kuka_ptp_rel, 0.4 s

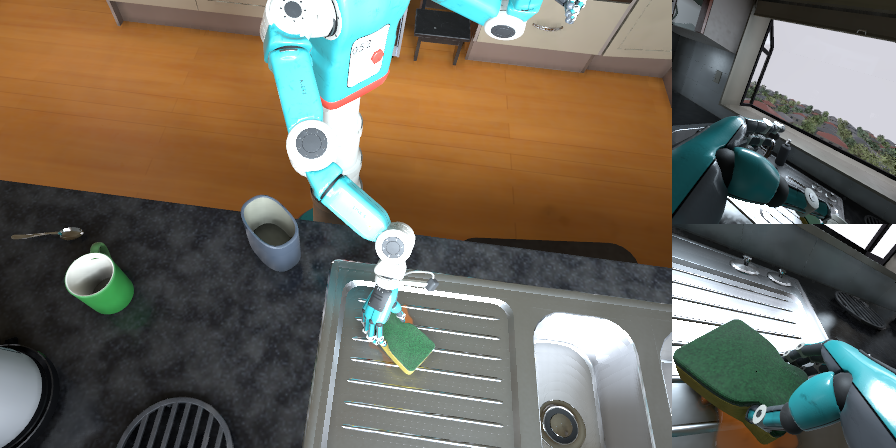R joints 66 29 -74 44 25 -60 122, 502 -273 23, 46 8 -88, 18 -98 0, 41, tips 11 4 83, 14 55 83, 2 55 83, -9 54 81, -18 52 72. L joints 48 44 4 131 74 -63 88, 322 107 393, 20 -97 -10, -96 -17 -23, 63, tips 10 8 81, 14 -69 82, 3 -70 83, -8 -70 80, -19 -69 68. Torso joints 435. Camera 613 -501 797, -38 31 -87, 60 80 2

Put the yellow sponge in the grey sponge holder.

R: PTP_REL {A1 -0.68, A2 3.05, A3 -4.24, A4 15.59, A5 -0.89, A6 -9.93, A7 9.18}
R: GRIP(26.8)
R: SET_middle({middle_x -0.1, middle_y -0.2, middle_z -0.9})
L: PTP_REL {A1 0.18, A2 0.07, A3 0.02, A4 0.07, A5 0.04, A6 -0.10, A7 0.17}
